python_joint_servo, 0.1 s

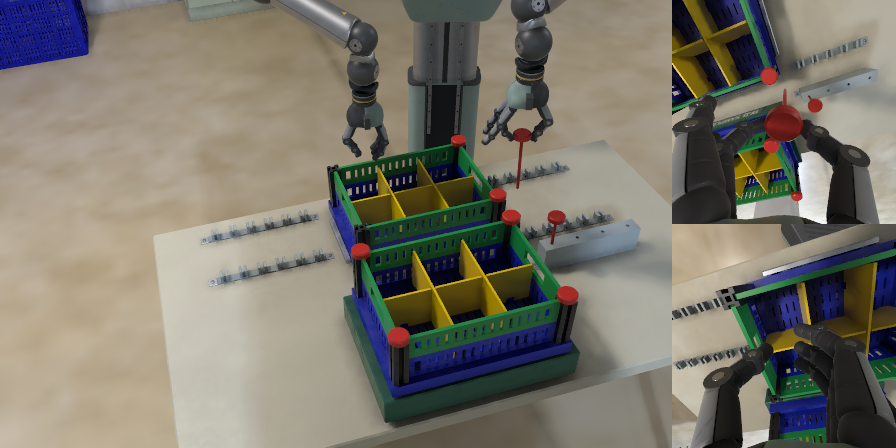R joints 101 44 -114 115 -72 0 59, 468 -218 236, 0 0 -100, -17 99 0, 24, tips 0 -22 145, 23 20 147, 0 20 147, -23 19 147. L joints 116 23 -119 91 -72 23 62, 577 153 355, 0 1 -100, 5 100 1, 33, tips 0 26 144, 23 -81 144, 0 -25 145, -23 -84 143. Torso joints 884. Base. Camera 2014 -106 1314, -75 -10 -65, -8 99 -6
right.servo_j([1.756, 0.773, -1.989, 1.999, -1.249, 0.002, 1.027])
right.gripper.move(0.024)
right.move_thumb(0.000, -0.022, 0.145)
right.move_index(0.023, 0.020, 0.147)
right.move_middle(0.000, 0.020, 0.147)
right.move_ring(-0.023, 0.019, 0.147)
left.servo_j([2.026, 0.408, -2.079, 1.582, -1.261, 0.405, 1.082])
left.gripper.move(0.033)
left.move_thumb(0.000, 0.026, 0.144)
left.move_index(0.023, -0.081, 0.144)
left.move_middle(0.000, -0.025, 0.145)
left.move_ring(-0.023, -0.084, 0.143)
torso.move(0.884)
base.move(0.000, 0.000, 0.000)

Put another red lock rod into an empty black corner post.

right.servo_j([1.757, 0.769, -1.987, 2.001, -1.250, 0.002, 1.032])
right.move_index(0.023, 0.021, 0.146)
right.move_middle(0.000, 0.019, 0.146)
left.servo_j([2.028, 0.413, -2.080, 1.586, -1.261, 0.404, 1.080])
left.gripper.move(0.018)
left.move_thumb(0.000, -0.012, 0.124)
left.move_middle(0.000, 0.028, 0.109)
left.move_ring(-0.023, -0.089, 0.140)
base.move(0.008, -0.051, 0.002)
